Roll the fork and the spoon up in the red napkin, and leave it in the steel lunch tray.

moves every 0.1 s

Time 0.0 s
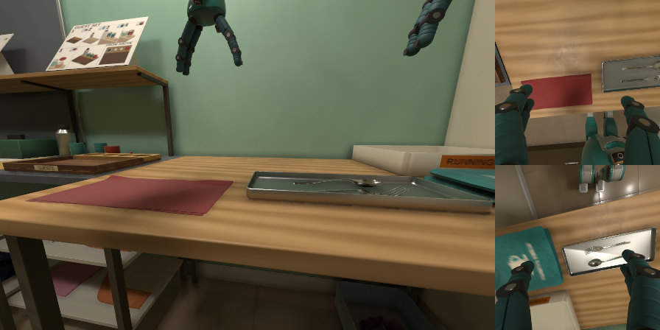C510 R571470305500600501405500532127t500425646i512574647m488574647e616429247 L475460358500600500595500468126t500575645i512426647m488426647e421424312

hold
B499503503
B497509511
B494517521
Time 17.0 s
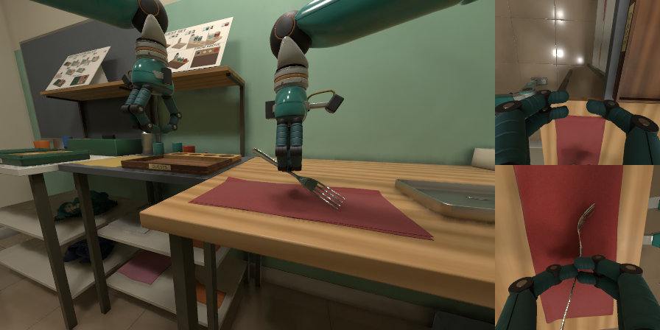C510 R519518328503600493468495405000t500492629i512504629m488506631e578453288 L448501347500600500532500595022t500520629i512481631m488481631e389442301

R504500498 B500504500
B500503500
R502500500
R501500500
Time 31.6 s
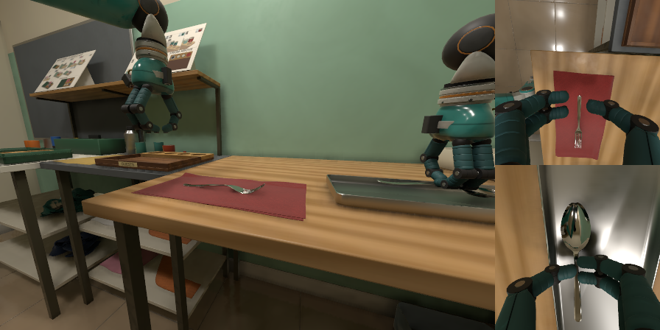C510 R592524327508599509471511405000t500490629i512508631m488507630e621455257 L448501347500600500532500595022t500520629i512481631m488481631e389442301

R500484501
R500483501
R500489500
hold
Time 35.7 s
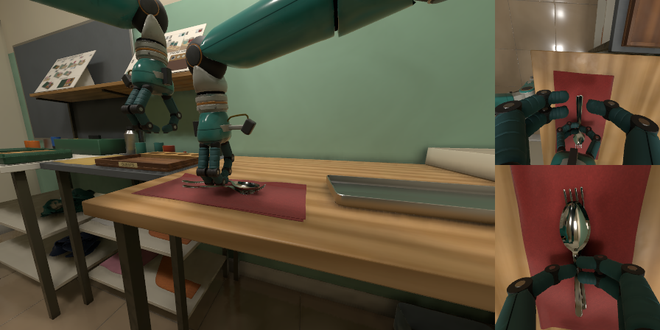C510 R484527338507599511471512405000t500490630i512507630m488507631e542460291 L448501347500600500532500595022t500520629i512481631m488481631e389442301

hold
Rt500502499i500498499m500498498
Rt500501500i500499500m500499500
Rt500499500i500501500m500501500
Rt500498500i500502500m500503500
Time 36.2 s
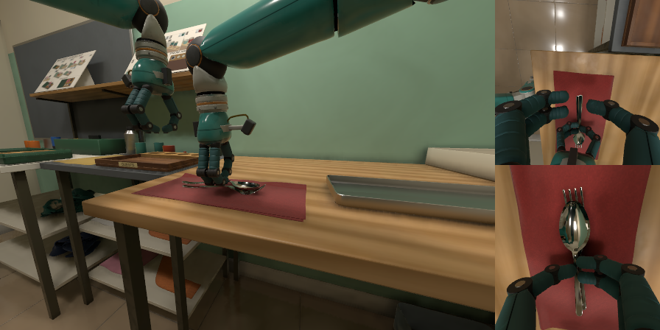C510 R484527338507599511472512405000t500490630i512507630m488507631e542460291 L448501347500600500532500595022t500520629i512481631m488481631e389442301

Rt500496500i500504500m500504500
Rt500495500i500505500m500505500
Rt500495500i500508500m500507500
hold
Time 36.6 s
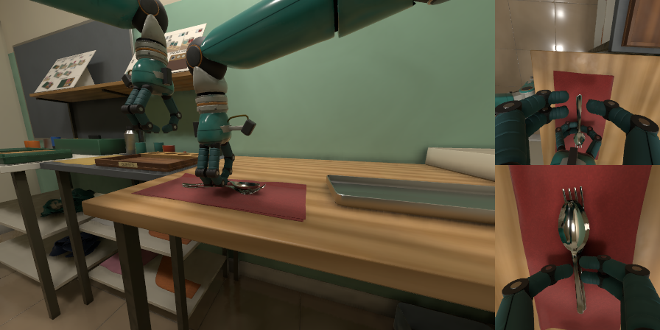C510 R484527338507599511471512405010t500485630i512511630m488512631e543460291 L448501347500600500532500595022t500520629i512481631m488481631e389442301

hold
hold
hold
hold
R500486500t500497500i500503501m500503500 L501504496
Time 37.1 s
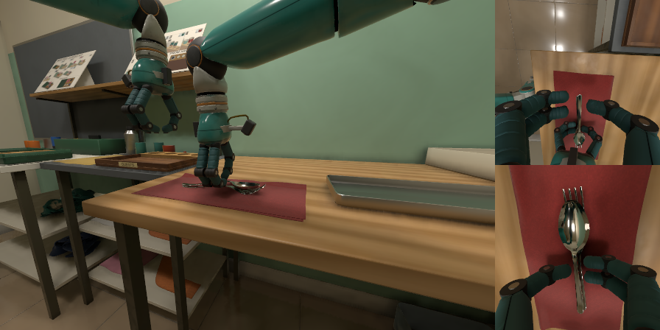C510 R484527338507599511471512405016t500483630i512516630m488516631e543460291 L448501347500600500532500595022t500520629i512481631m488481631e389442301

R501473499 L501508492
R507469492499500500500i500503500e511480498 L501512489
R515474483498501501500e523478499 L502515487
R522486476497501502500 L503516485
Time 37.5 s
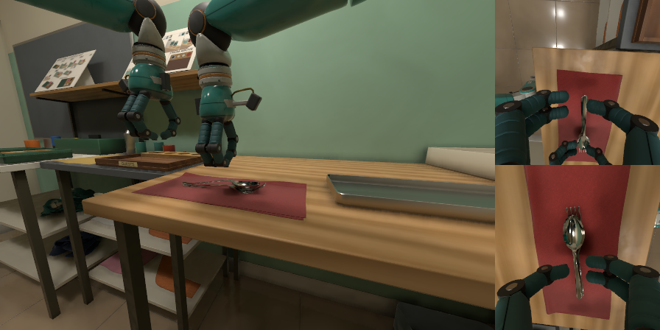C510 R488515334506599510471511405022t500481630i512519631m488519631e548452291 L449505342500600500532500595022t500520629i512481631m488481631e388443300

R527498470496501503500 L503516485
R529505467495502503500 L502517484
R529505467495502502500 L502517484
R529505467495501502500e539498493 L502517485
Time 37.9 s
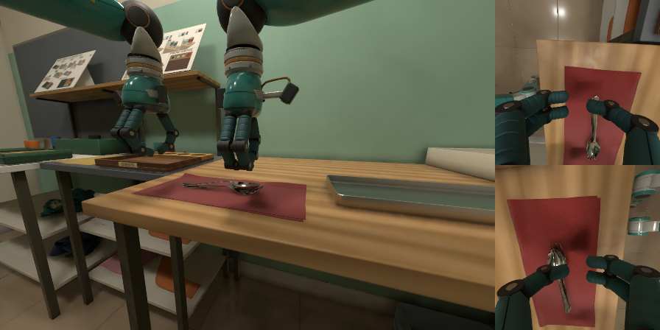C510 R500516321502600504469505405022t500480630i512519630m488519631e567451290 L450513336500600501532500595022t500520629i512481631m488481631e386445298

R527505469495501502500e535499492 L502515486
R517503481497501502500e523500494 L501509491
hold
R500501499 L500500500
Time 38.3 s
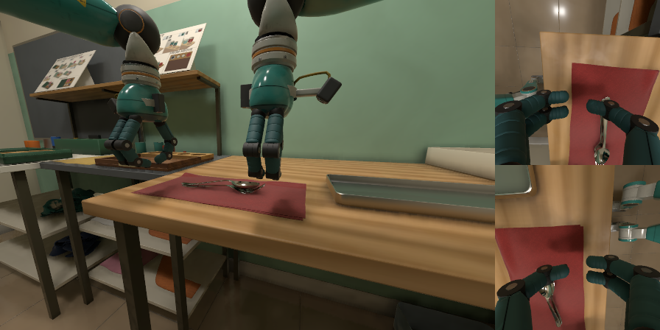C510 R507517312499600500467500405022t500480630i512519630m488519631e577450287 L450517332500600501532500595022t500520629i512481631m488481631e385446298

hold
R500500500
R500501500 L500502500
R499510499 L499510499
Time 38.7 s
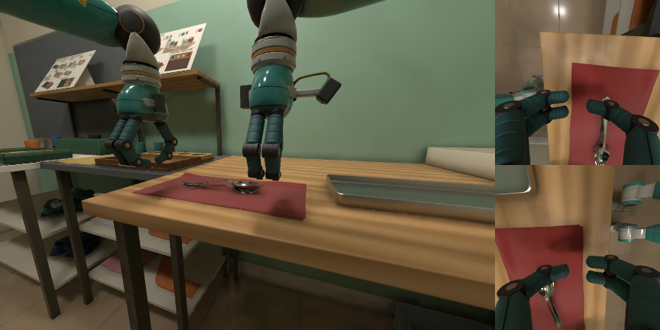C510 R507517312500600500467500405022t500480630i512519630m488519631e577451287 L450517332500600501532500595022t500520629i512481631m488481631e385446298

R499520499 L499520498
R500524499 L500524499
R500523499 L500523499
R500518499 L500518500
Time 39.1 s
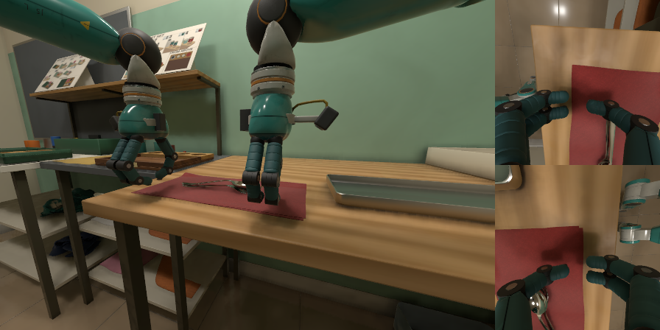C510 R507526312500600500468500405022t500480630i512519630m488519631e577456289 L450526331500600500532500595022t500520629i512481631m488481631e386448300

R500513500 L500513500
R500508500 L500507500
hold
hold
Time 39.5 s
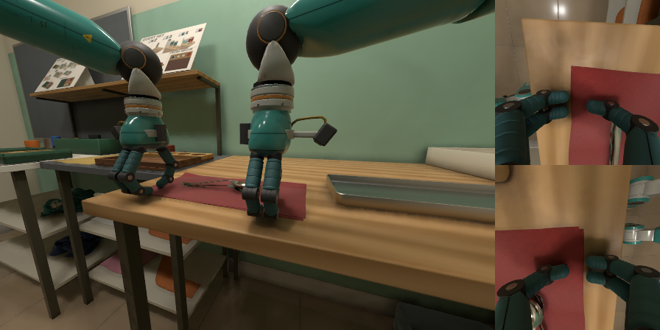C510 R507530312500600500467500405022t500480630i512519630m488519631e577458289 L450530331500600500532500595022t500520629i512481631m488481631e386448301

hold
R500500500 L500501500
R500501500
R500502500 L500502500
R500502500 L500502500
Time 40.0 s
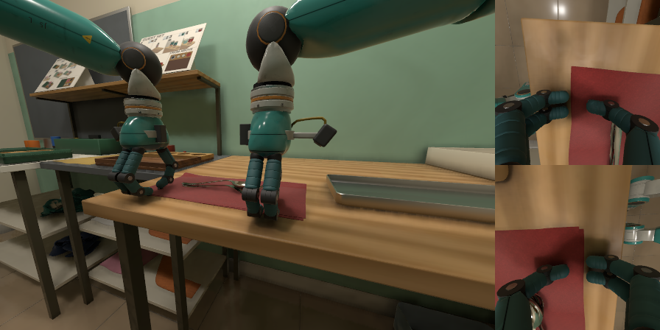C510 R507530312500600500467500405022t500480630i512519630m488519631e577459289 L450530331500600501532500595022t500520629i512481631m488481631e386448301

R500502500 L500502500
R500503500 L500502500
L500502500
R500502500t500499500 L500502500
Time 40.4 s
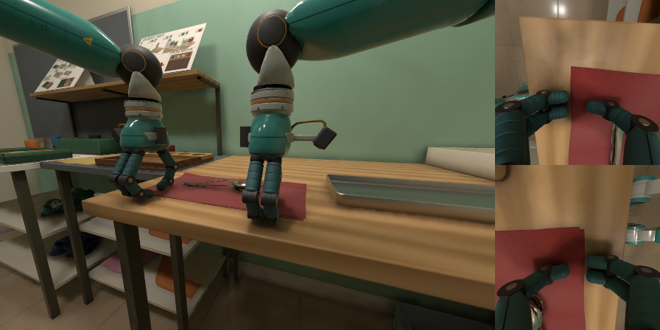C510 R507531312500600500467500405022t500481629i512519630m488519631e577459289 L450531331500600501532500595022t500520629i512481631m488481631e386449301

hold
R500502500
hold
Rt500499501
hold
Rt500498501 L500501500
R500502500 L500502500
hold
L499502500
hold
R500502500t500498502 L500502500499500500500t500500501
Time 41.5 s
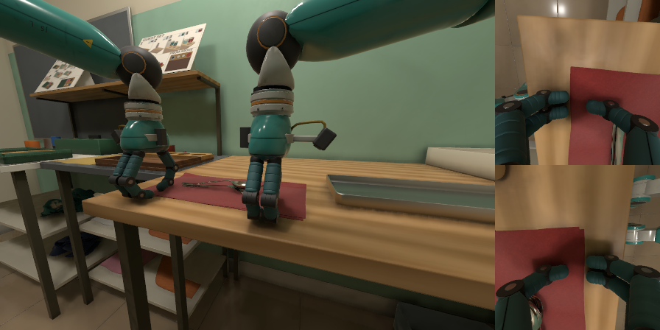C510 R507531312500600500467500405022t500480629i512519630m488519630e577459289 L450532331500600501532499595022t500520629i512481631m488481630e386449301

hold
hold
Rt500503501i500496500m500496500 Lt500496501i500504500m500504500
Rt500504501i500495500m500495500 Li500505500m500505500
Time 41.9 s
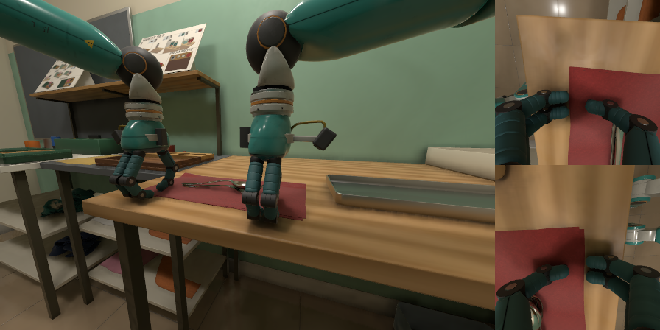C510 R507531312500600500467500405020t500481629i512518630m488517630e577459289 L450532331500600500532500595018t500518629i512482631m488482630e386449301

Li500505500
Rt500503500i500495500m500495500 Lt500497500i500505500m500505500
Rt500503500i500495500m500495500 L499502499i500505500m500505500
Rm500495500 Lt500498500i500505500m500505500
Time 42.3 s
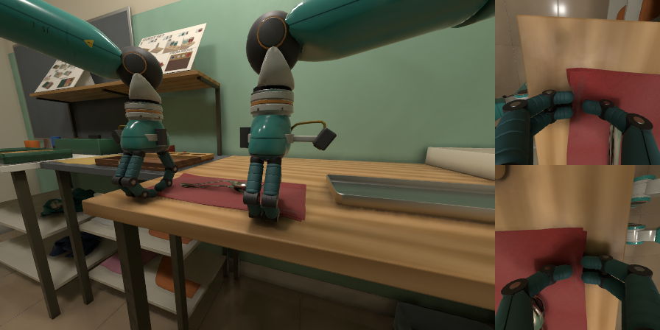C510 R507531312500600500467500405010t500485629i512512630m488512630e577459289 L450532331500600500532500595009t500514629i512488630m488488630e386449301

Rt500503501i500495500m500495500 Lt500497500i500505500m500505500
R500503500t500503501i500496500m500495500 Lt500497501i500505500m500505500
Rt500503501i500496501 L500503500t500497501i500505500m500505500
R500502499t500503501i500496501m500496501 Lt500497500i500505500m500505500
